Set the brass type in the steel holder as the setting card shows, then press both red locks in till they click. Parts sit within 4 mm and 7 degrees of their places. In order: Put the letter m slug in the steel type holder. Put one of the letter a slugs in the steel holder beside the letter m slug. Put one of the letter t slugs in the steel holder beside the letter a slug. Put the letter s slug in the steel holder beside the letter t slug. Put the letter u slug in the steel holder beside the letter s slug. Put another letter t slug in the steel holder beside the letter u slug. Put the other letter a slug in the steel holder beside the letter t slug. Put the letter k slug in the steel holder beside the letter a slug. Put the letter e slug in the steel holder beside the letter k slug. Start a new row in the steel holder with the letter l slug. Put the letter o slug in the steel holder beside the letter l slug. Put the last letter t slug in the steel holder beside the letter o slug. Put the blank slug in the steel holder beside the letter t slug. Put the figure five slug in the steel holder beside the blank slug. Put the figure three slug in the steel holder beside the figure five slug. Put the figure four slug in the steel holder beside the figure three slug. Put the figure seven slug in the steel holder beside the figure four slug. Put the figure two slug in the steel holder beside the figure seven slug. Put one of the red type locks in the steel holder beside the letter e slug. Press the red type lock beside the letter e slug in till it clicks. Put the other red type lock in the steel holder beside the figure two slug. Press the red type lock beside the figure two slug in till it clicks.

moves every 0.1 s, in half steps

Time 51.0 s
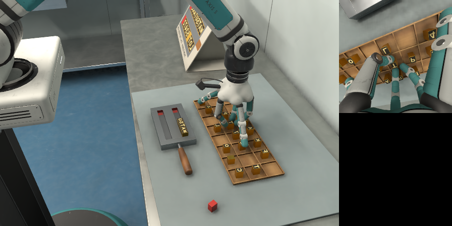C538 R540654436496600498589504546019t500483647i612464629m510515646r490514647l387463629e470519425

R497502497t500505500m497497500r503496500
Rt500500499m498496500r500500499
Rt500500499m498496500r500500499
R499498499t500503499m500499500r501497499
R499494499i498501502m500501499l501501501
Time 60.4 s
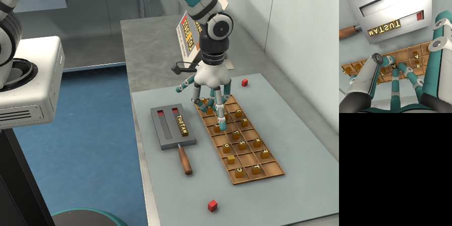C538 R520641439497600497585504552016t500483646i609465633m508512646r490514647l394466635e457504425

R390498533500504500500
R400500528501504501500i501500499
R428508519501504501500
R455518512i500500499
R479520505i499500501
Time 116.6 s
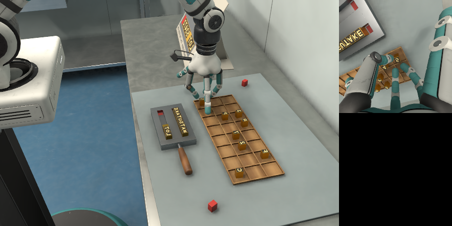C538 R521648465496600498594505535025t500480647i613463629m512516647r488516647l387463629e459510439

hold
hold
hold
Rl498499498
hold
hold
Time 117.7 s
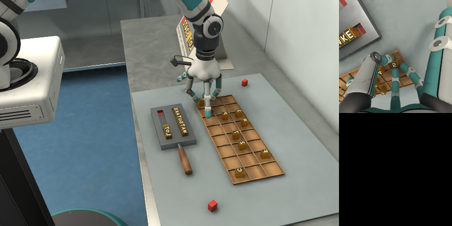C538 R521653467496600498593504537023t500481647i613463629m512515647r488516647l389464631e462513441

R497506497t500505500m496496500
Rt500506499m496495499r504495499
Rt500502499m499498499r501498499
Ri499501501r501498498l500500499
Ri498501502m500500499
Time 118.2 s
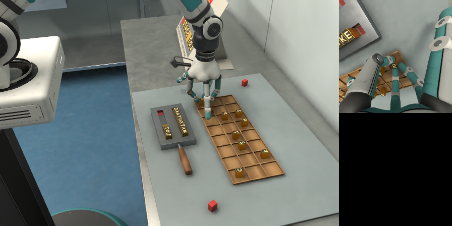C538 R521654467496600498593504537016t500484647i612464630m509512647r491514647l390464632e462514441

R500496497l501500500
R500480497i498501502
R497458497
R491442492500498500500
R481438482
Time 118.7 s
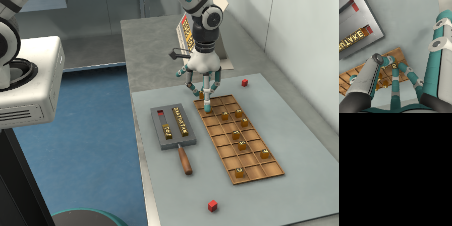C538 R520645466496600498593504538016t500484647i610465632m509512646r490514647l394465635e458509439

R461458459501496501500
R441482440501492501500
R425494425500490500500
R417498416500490500500
R415498418500490500500
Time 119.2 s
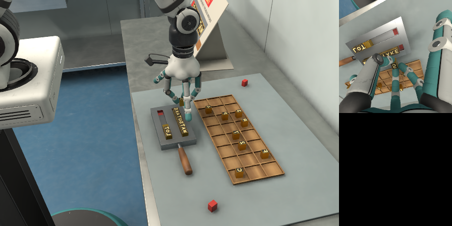C538 R501641447496600499589504545016t500484647i610465632m509512646r490514647l394465635e447497430

R423500422499492501500
R441506440499494501500
R460514461499494501500
R480518480
R491518492
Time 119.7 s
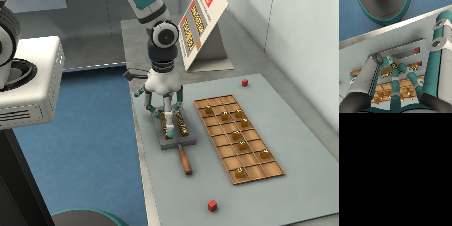C538 R489644436496600498587505549016t500484647i610465632m509512646r490514647l394465635e443493425

R497510497
R499502499
hold
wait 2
R503500497500502500500
R503502497500504500500
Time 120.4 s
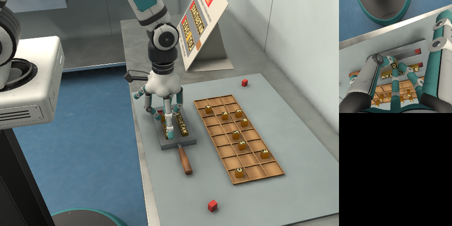C538 R490645436496600498587505549016t500484647i610465632m509512646r490514647l394465635e444494425

R501506496500504500500
R499510496
R500510494
R500512494501500499500
R499514496
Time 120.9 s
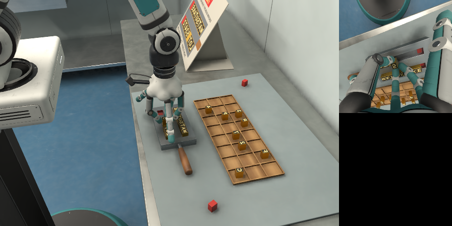C538 R490649435496600498588505547016t500484647i610465632m509512646r490514647l394465635e447496425

R499514496
R500510497
R499508496
R499506496
hold
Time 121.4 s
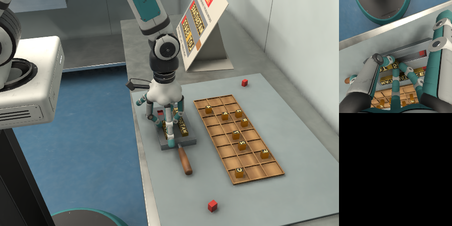C538 R490652435496600498588504547016t500484647i610465632m510512646r491514646l394465635e449497426

hold
R499498499r499498500l496499497
Rt500501500m499500500r500499500l499500499
Rt500499500m501500500r500501500l500500501
Rm501501500
Rt500499500r499501500l499500499
Rt500499500m501502500r499501500l500500501
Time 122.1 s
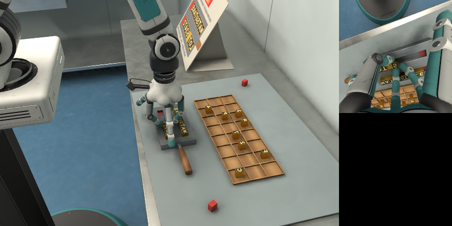C538 R490652435496600498588504547018t500482647i610465632m511512646r491514647l395466636e449497426

Rt500497500m502503500r497503500l502500502
Rr498503500l502500501
Ri501500499m501502500r498502500l497499498
Ri502499498r499500500l494498495
Rl493498494
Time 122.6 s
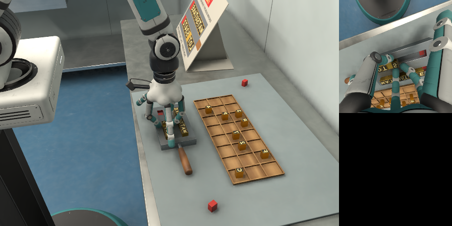C538 R490652435496600498588504547024t500479647i610465632m513515646r489517646l393465635e449497426

hold
hold
R499478499m499501500l498500498
R500462497i501500499
R507464498l498500499
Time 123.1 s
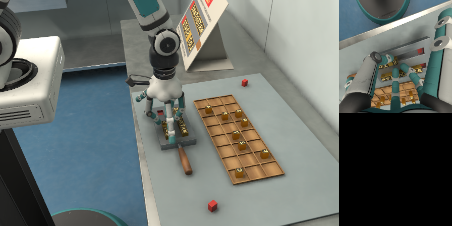C538 R490647435496600498588504547024t500479647i612464630m512516646r488516646l389464630e446495425

R520476503
R551486511500498500500
R581496517500496500500
R602500521500496500500
R612498523500496500500
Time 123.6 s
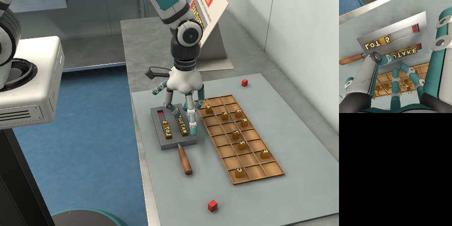C538 R508644439496600498587505549024t500479647i612464630m512516646r488516646l387464629e452499426

R615498523500496500500
R616498524501496499500
R613498524500496497500
R606500523500496497500
R585508519
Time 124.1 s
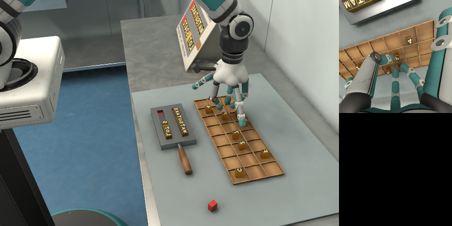C538 R540645446496600497585505553024t500479647i612464629m512516646r488516646l387464629e467515429

R561514512501498499500
R534516505
R511514500
R500508497
hold
